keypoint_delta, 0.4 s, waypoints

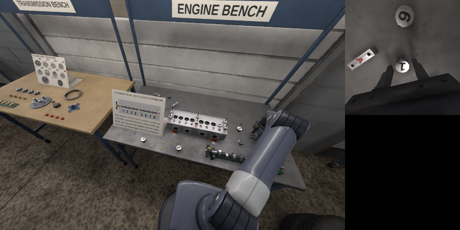R 610 747 456, 0 100 0, -25 0 -97, 51. Base. Head 14 48. Camera 777, 0 75 66, 100 0 0

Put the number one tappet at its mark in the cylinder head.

R501501500489500461509500538 B500500500
